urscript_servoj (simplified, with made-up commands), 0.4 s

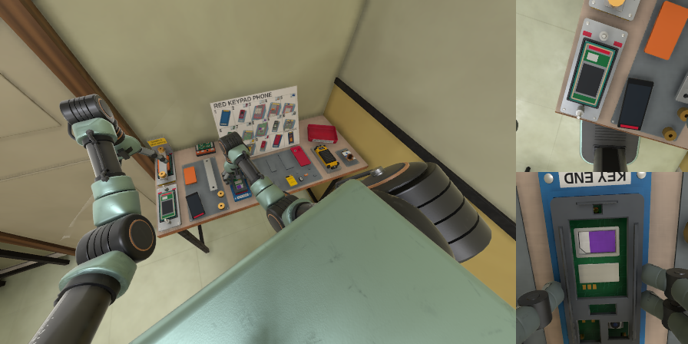R joints 21 -4 81 -3 -102 -75, 528 -210 45, 0 1 -100, 25 97 1, 56, tips 0 -37 145, 12 36 146, -12 36 146. L joints 52 -18 63 -12 -116 99, 626 89 244, 0 0 -100, 0 -100 0, 126, tips 0 75 145, 12 -74 147, -12 -74 147. Torso joints 823. Base. Head -35 55. Camera 114 -41 735, 46 -32 -82, -57 -82 0
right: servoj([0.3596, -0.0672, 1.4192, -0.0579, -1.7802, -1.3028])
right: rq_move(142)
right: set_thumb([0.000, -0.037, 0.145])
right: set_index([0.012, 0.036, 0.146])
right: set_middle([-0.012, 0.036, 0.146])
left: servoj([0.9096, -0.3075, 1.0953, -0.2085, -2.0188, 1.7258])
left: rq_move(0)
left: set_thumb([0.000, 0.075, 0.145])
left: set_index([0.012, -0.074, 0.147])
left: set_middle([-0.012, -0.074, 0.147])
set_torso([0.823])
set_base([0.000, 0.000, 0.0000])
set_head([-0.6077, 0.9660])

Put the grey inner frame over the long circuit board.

right: servoj([0.3571, -0.0718, 1.4117, -0.0739, -1.7693, -1.3039])
right: rq_move(171)
right: set_thumb([0.000, -0.030, 0.144])
right: set_index([0.012, 0.031, 0.146])
right: set_middle([-0.012, 0.030, 0.146])
set_base([0.000, 0.000, -0.0001])
set_head([-0.6059, 0.9651])
